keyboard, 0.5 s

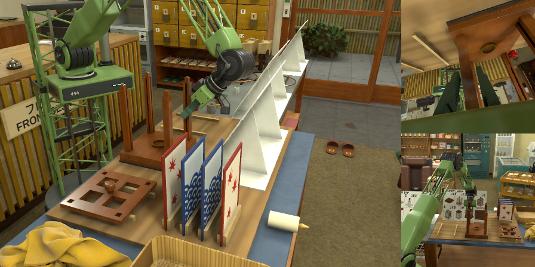R -48 428 1034, -62 74 25, -37 0 -93, 34. Base. Camera 566, 0 43 90, 100 -1 0

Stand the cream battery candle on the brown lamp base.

> d40 r65 s17 k2 q1 l2
